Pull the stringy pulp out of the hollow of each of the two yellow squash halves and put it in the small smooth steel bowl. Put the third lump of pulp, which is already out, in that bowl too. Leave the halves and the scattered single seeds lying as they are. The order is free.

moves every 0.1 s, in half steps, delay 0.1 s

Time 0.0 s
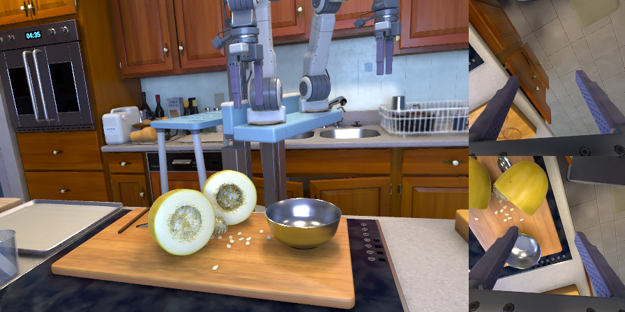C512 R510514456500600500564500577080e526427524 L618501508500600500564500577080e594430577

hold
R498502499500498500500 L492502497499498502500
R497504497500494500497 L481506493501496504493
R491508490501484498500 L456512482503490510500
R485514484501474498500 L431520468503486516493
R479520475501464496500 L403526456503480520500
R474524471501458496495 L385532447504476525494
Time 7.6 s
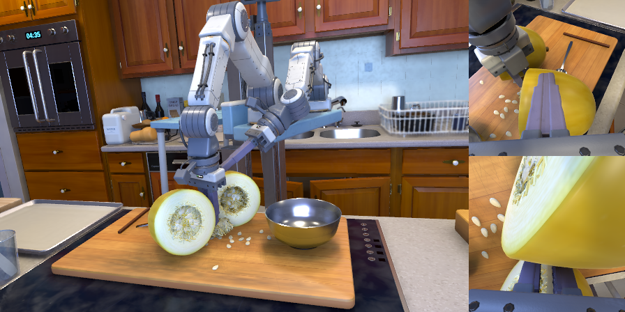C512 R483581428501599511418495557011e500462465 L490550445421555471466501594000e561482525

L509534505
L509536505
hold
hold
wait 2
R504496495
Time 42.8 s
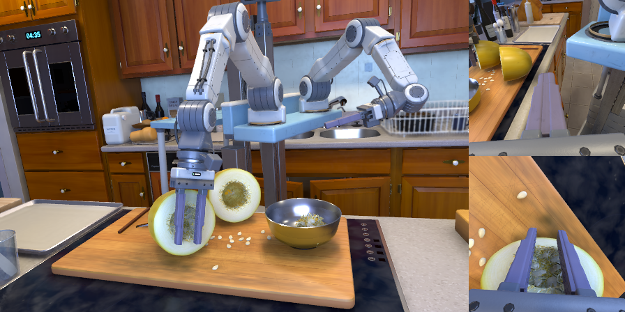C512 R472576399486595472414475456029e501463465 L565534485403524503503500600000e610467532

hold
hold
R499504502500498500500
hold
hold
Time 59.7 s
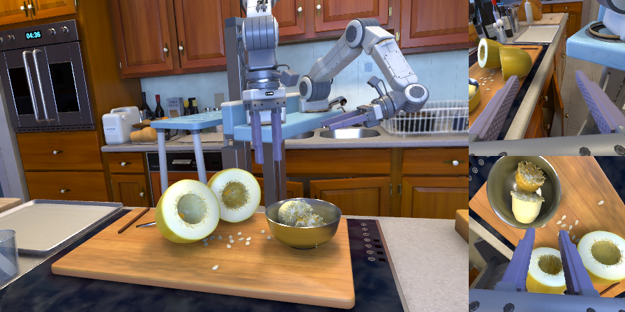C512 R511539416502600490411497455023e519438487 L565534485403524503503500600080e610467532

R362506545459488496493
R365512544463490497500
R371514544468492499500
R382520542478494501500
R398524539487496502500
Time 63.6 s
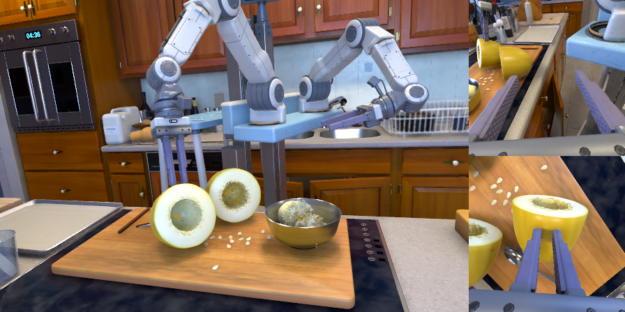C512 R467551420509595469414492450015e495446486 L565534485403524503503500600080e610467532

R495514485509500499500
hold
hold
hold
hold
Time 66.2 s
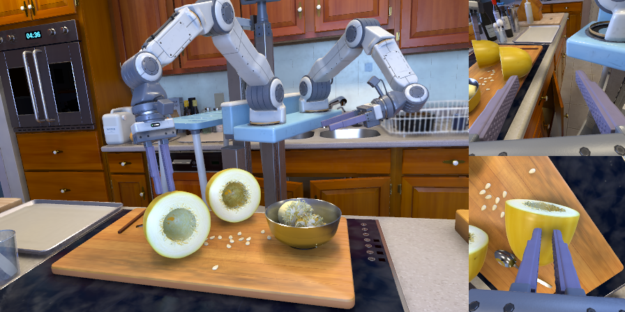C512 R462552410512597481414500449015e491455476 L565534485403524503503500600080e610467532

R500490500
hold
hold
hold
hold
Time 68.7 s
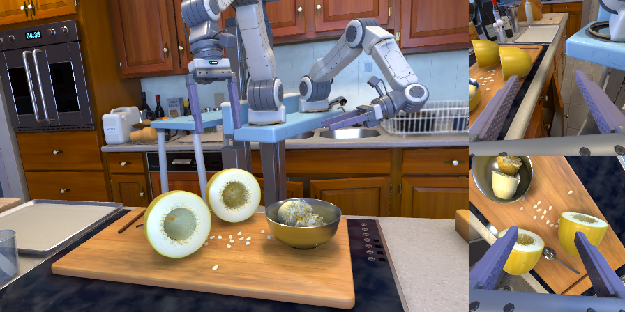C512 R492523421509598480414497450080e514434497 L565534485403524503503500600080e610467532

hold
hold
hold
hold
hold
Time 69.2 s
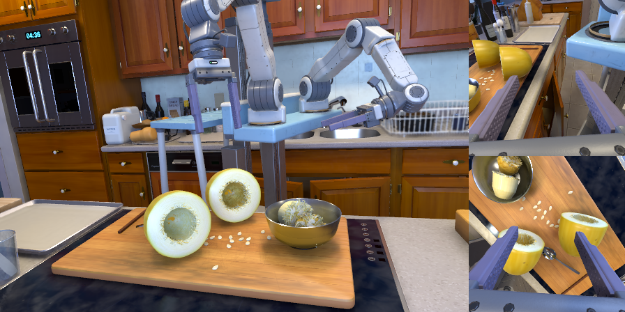C512 R492523421509598480414497450080e514434497 L565534485403524503503500600080e610467532

hold
hold
hold
hold
hold
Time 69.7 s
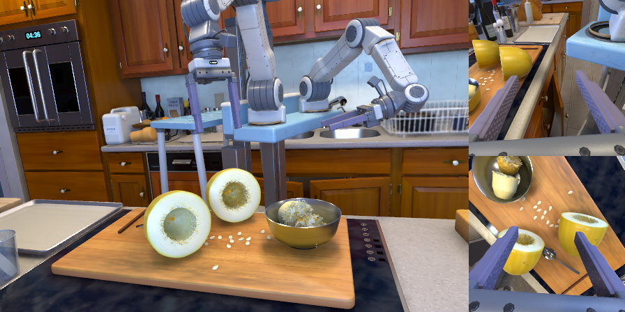C512 R492523421509598480414497450080e514434497 L565534485403524503503500600080e610467532

done
